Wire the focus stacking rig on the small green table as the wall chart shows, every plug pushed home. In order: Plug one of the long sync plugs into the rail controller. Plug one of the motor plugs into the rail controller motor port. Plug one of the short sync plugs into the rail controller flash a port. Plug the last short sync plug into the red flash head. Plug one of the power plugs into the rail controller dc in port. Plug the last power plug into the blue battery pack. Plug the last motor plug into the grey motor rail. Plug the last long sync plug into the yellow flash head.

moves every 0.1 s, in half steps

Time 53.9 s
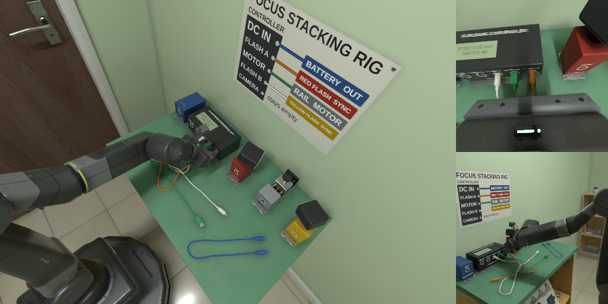C555 R505662362554570547566500425023e412584277

hold
R495490495
R487472489
R472462489500492500500
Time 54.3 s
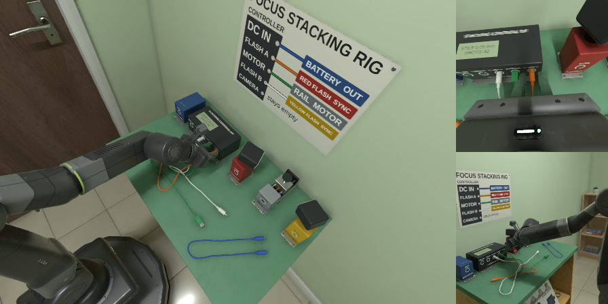C555 R503660361554570547566499425025e410583275

R454464497500478500500
R444476508498468501500
R440484516498464501500
R441492519500462500500
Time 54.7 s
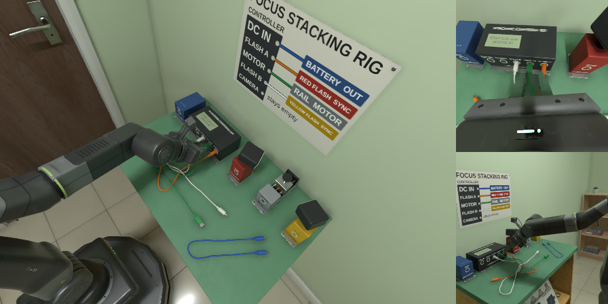C555 R492654362543570557580499440025e405583268

R441496521501462502500
R442498523501460502500
R440502524500460500500
R441504526498462501500
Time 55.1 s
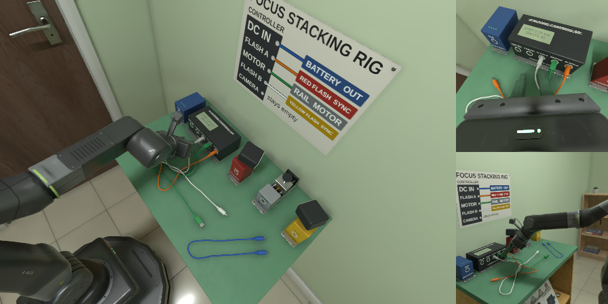C555 R480654367526570567594499465025e403582265

R441504526499462502500
R442508525499460502500
R442510523501460502500
R444512523501462502500
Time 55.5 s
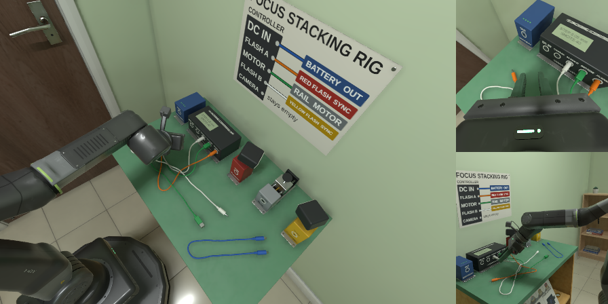C555 R467655373505571571600499493025e404582267

R448512522500468500500
R457514519500474500500
R467516515498478501500
R476516510498484501500
